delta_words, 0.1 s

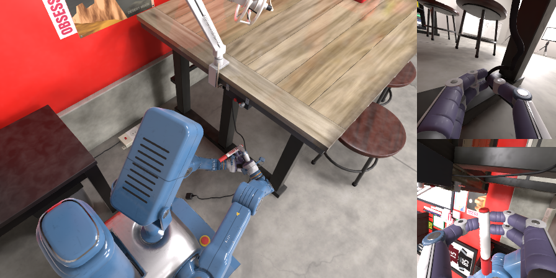R 174 1086 737, -55 -37 75, -5 91 41, 11, tips 0 -17 131, 12 11 130, -12 10 130. L 294 1403 818, 100 6 3, 4 -16 -99, 0, tips 0 9 146, 12 -6 148, -12 -3 147. Camera 1491, 3 81 58, 100 -3 0

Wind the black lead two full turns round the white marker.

R right 0 close 11t500524483i500482489m500483490 L right 0 open 1t500460470i500533478m500531478
